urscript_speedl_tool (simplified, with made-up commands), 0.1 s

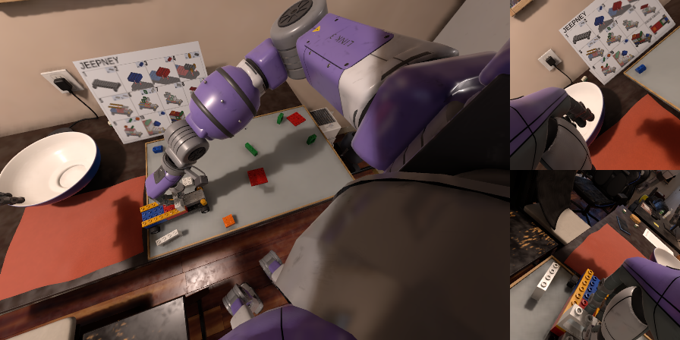R -235 477 172, -2 100 2, -91 -1 -42, 9, tips 15 35 124, 24 59 125, 5 59 125, -10 43 56. L -525 363 67, 0 100 0, 19 0 -98, 96, tips 15 12 123, 21 -106 124, 4 -106 125, -13 -107 122. Base. Head -41 61. Camera 585, 0 87 49, 100 0 0

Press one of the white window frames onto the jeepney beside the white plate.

right: speedl(in_tool([-0.003, 0.003, -0.020, 0.00, 0.00, 0.00]), a=5)
right: rq_move(255)
right: set_thumb([0.000, 0.000, 0.000])
right: set_index([0.000, 0.000, 0.000])
right: set_middle([0.000, 0.000, 0.000])
right: set_ring([0.000, 0.000, 0.000])
left: speedl(in_tool([0.000, 0.000, 0.000, 0.00, 0.00, 0.00]), a=5)
left: rq_move(0)
left: set_thumb([0.000, 0.000, 0.000])
left: set_index([0.000, 0.000, 0.000])
left: set_middle([0.000, 0.000, 0.000])
left: set_ring([0.000, 0.000, 0.000])
set_base([0.000, 0.000, 0.00])
set_head([0.00, 0.00])
